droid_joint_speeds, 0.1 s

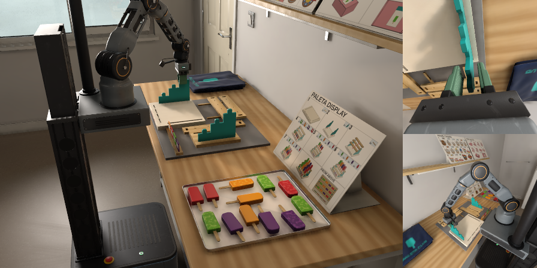R joints -40 36 105 0 39 41, 409 290 148, 0 0 -100, 2 100 0, 32. Torso joints 579. Base. Camera 12 -1536 775, 23 86 -45, 96 -27 -1

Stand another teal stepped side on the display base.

[0.02, -0.31, 0.01, 0.00, 0.29, -0.02, 0.66, -0.001, 0.000, 0.000, 0.00]
